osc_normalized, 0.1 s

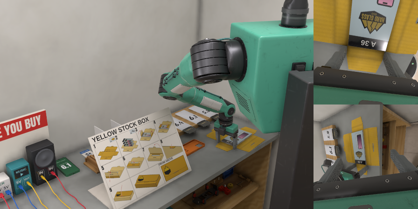R 468 -227 161, 67 9 -74, -61 -51 -61, 110. L 566 -50 14, 10 -14 -99, -82 -57 0, 85. Base. Camera -931 629 926, 90 -19 -40, -21 -98 -1

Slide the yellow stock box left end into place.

[0.000, 0.000, 0.000, 0.000, 0.000, 0.000, -1.00, -0.034, 0.063, 0.006, 0.002, 0.002, -0.075, -0.50, 0.000, 0.000, 0.000]
